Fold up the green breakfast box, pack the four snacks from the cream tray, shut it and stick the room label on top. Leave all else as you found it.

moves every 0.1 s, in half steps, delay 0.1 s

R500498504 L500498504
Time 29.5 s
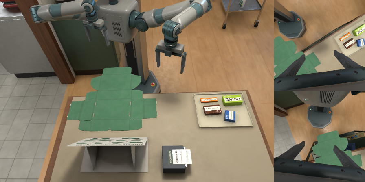C551 R415723535500600500590500456128e332669550 L525723464500600500590500456128e573667533

R500492504 L500492504
R500478502e502484498 L500478504e498480498
R500460502e500466498 L498458502e496462498
R498444504e500450498 L498442504e496446498
R498440504e500444498 L498438504e496442496
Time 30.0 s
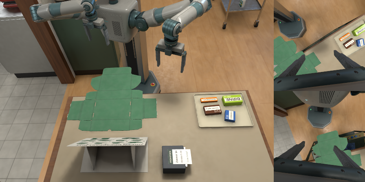C551 R415721535500600500590500456128e333667550 L525721464500600500590500456128e573665533

R498444504e500446498 L500442504e498444496
R500458502e500458496 L500458502e500456496
L500476502
hold
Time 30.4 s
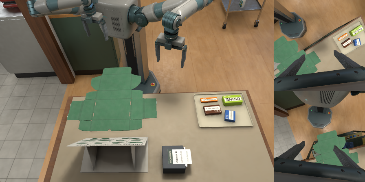C551 R415712535500600500590500456128e332658550 L525712464500600500590500456128e573656533

hold
hold
hold
B501503500
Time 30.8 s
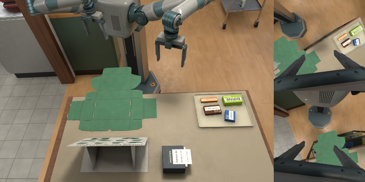C551 R415711535500600500590500456128e333657549 L525711464500600500590500456128e573655533

B503511501
B506524502
R504500498 B509537504
B511547504
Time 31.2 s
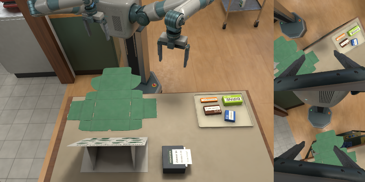C551 R419710531500600500590500457128e337657546 L530710460500600500590499457128e577655530

B513553505
B514555505
B513553505
B512548505
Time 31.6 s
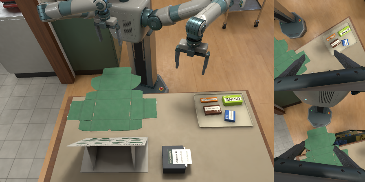C551 R438711517500600500591500458128e355657530 L549711447500600500591500458128e595655518

B510539504
B507528503
B503515501
hold
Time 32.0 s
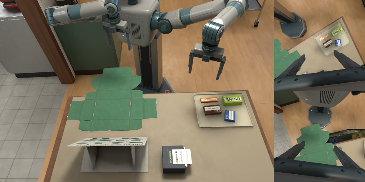C551 R453711505500600501591501459128e369657518 L565711437500600500591501459128e610654509

hold
hold
hold
hold
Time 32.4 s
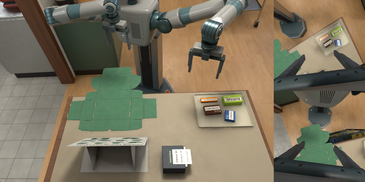C551 R452710506500600500591500459128e370657518 L564710438500600500591500459128e611654508

hold
hold
hold
L498496504 E497501
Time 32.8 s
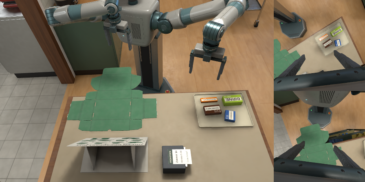C551 R453711505500600500591500459128e370657517 L565711437500600500591500459128e611655508

E481505
E458511
E441515
E443514
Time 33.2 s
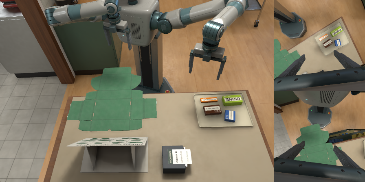C551 R453711505500600500591500459128e370657517 L565711437500600500591500459128e611655508

hold
hold
hold
hold
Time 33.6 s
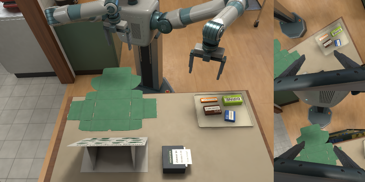C551 R453711505500600500591500459128e370657517 L565711437500600500591500459128e611655508

hold
L499498504
hold
R495512493497508492460 L502506498495504491460
R481546470488528475460 L509530478481514468460
R468578446481550456460 L510550458466526448460
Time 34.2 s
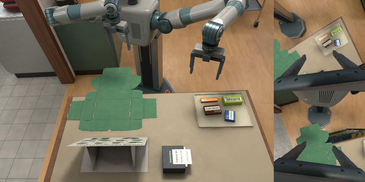C551 R453712505502600499590498457101e370657517 L566712437502600499591498458104e611654508

R457598430478566445460 L505558439454538438486
R454602422479574440460 L493552426450550439500
R456602422481576442460 L480542420448558447500
R456602420484578444461 L468532418447566457500
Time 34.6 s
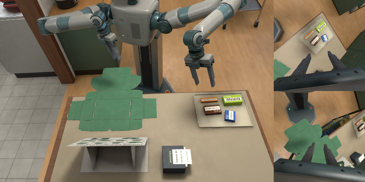C551 R446727493527595483565469431024e350674523 L566721426531591473573459446075e606649505

R449608417486580445500e404644575 L452520420449572467500
R441612414488584447500 L438508424448578475500
R432618411493586451500 L429494430449582483500
R432616411499588456500 L428484438450582487500e570600524
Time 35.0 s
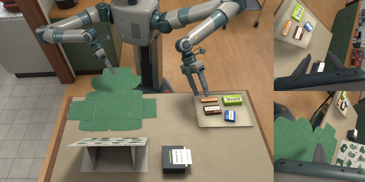C551 R439745479541582461517451414000e334697534 L559725413529572437539431439075e607652502

R439604416506588459500 L435474443450582491500e565578545
R448586425514588459500 L443472454452580493500e559564556
R460566433520586457500 L450472465454578493500e554556563
R467550440524586456500 L452480475456574490500e548562552
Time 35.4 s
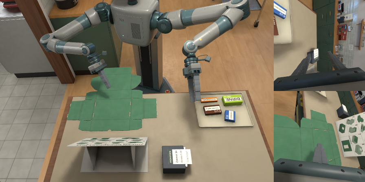C551 R430760467538576447471455416000e329718541 L551722404502554416513416447075e617665508

R476540445526586456500 L447494484458574488500e540572537
R480530448526584456500 L436510491459574486500
R483526452525584454500 L423524497459576482500
R484520458520574461500 L408538504458578478500
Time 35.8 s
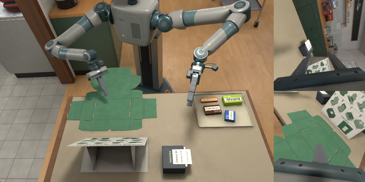C551 R425768456529576441422483440000e333730539 L541721400464532412487405471075e624675516

R490512475514550472500 L391552512460580474500
R494504489506526487500 L377564518461580471500
R498500498 L364572524461580467500
L356578527462580465500
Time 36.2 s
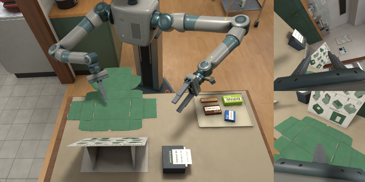C551 R424770452524577440407500463000e337736537 L524729401432521430467406503075e626693511

L358584527464576463500
L362588527466574461500
L364590526468572458500
L364590524467574454500
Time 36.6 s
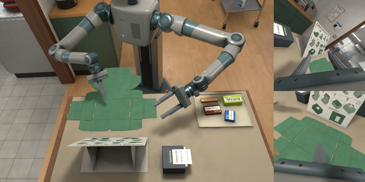C551 R424770452524577440407500463000e338737536 L501743405413526459458418538075e619711496

L366592522466574450500
L369592515468574448500
L374588509469572444500
L377582502469570442500
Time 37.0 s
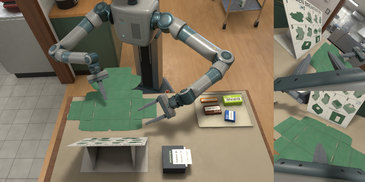C551 R424770452524577440407500463000e338737536 L479758407411545490461439569075e602726477

L378572496469566438500e312494376
L377564490468564434500e295472385
L375550486469560430500e272450394
L371538487471558427500e250436412
